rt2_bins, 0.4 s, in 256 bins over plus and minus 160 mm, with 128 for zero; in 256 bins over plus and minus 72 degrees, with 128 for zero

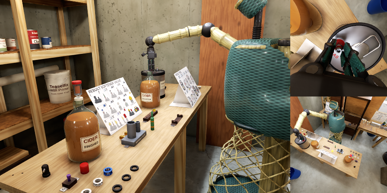R 910 -108 279, -1 -1 -100, 72 -70 0, 24. Base. Camera -308 1374 564, 64 -72 -27, -76 -65 -4

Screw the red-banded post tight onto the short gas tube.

0 128 128 129 129 128 211 199 128 128 128
